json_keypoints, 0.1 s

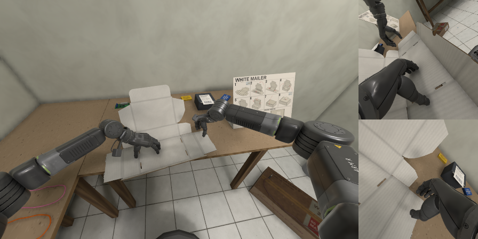R 582 -225 817, -12 -2 -99, 97 20 -12, 50, tips 15 15 125, 21 79 125, 4 80 125, -12 80 122, -27 82 109. L 496 74 797, 0 -1 -100, -12 99 -1, 91, tips 15 6 124, 21 -99 125, 4 -101 125, -12 -100 121, -28 -98 106. Base. Head -10 38. Camera 116 -15 1350, 73 -13 -67, -17 -99 1
{"right": {"points": [595.9, -222.5, 935.6, 547.6, -231.7, 820.7, 615.6, -217.9, 812.3], "thumb": [14.7, 14.6, 124.6], "index": [21.0, 79.1, 125.5], "middle": [4.2, 79.7, 125.4], "ring": [-12.4, 79.9, 121.6], "little": [-27.2, 81.6, 109.3]}, "left": {"points": [495.4, 74.4, 916.7, 489.2, 128.7, 796.3, 502.4, 18.7, 797.0], "thumb": [14.6, 6.1, 124.4], "index": [21.0, -98.8, 125.3], "middle": [4.4, -100.7, 124.8], "ring": [-12.2, -99.7, 121.3], "little": [-27.6, -97.7, 105.8]}, "base": [0.0, 0.0, 0.000], "head": [-0.170, 0.659]}

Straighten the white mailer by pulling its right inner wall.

{"right": {"points": [586.9, -224.0, 915.9, 539.1, -232.6, 800.7, 607.3, -220.4, 792.6], "thumb": [14.5, 14.8, 124.5], "index": [21.0, 78.7, 125.5], "middle": [4.1, 79.6, 125.3], "ring": [-12.5, 80.4, 121.5], "little": [-27.1, 81.8, 109.3]}, "left": {"points": [495.0, 74.4, 916.3, 489.0, 128.8, 796.2, 502.0, 19.4, 796.5], "thumb": [14.7, 6.0, 124.5], "middle": [4.4, -98.7, 125.3], "ring": [-12.2, -99.6, 121.3], "little": [-28.0, -99.3, 104.7]}, "head": [-0.169, 0.659]}
